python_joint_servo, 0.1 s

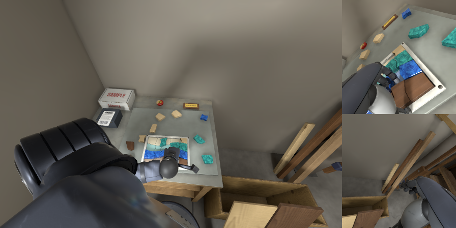R joints 52 73 -25 118 -109 90 -146, 487 -363 438, 0 0 -100, 100 0 0, 96, tips 15 -12 123, 21 106 124, 4 106 125, -13 107 122, -28 104 102. L joints -19 26 -33 122 -25 -81 75, 325 203 33, 0 0 -100, -85 -53 0, 38, tips 15 -10 124, 15 -81 126, 7 -45 63, -10 -42 56, -22 -42 51. Torso joints 829. Head 40 50. Camera 109 49 736, 49 41 -77, 64 -77 0
right.servo_j([0.911, 1.268, -0.443, 2.064, -1.905, 1.568, -2.542])
right.gripper.move(0.096)
right.move_thumb(0.015, -0.012, 0.123)
right.move_index(0.021, 0.106, 0.124)
right.move_middle(0.004, 0.106, 0.125)
right.move_ring(-0.013, 0.107, 0.122)
right.move_little(-0.028, 0.104, 0.102)
left.servo_j([-0.323, 0.455, -0.579, 2.127, -0.441, -1.414, 1.303])
left.gripper.move(0.038)
left.move_thumb(0.015, -0.010, 0.124)
left.move_index(0.015, -0.081, 0.126)
left.move_middle(0.007, -0.045, 0.063)
left.move_ring(-0.010, -0.042, 0.056)
left.move_little(-0.022, -0.042, 0.051)
torso.move(0.829)
head.move(0.699, 0.873)

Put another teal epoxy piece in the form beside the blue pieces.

left.servo_j([-0.324, 0.456, -0.575, 2.155, -0.438, -1.437, 1.289])
left.move_thumb(0.015, -0.011, 0.124)
left.move_middle(0.007, -0.044, 0.066)
left.move_ring(-0.010, -0.041, 0.058)
left.move_little(-0.022, -0.041, 0.052)
